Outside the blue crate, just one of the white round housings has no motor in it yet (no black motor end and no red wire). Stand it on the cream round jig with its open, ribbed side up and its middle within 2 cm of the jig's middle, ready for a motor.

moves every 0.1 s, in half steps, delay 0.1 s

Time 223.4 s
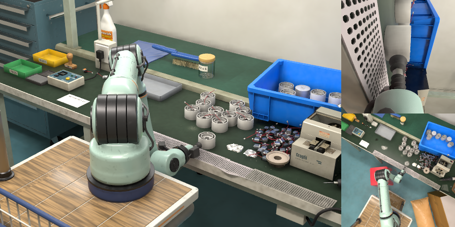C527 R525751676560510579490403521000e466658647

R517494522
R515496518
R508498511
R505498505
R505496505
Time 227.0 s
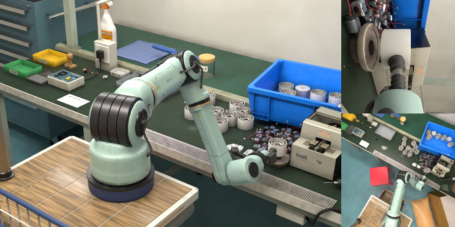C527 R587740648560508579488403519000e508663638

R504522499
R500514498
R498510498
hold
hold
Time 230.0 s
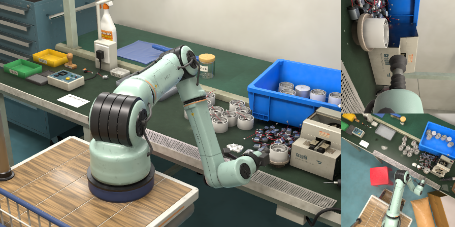C527 R578732635560508579488403519040e505658640

done
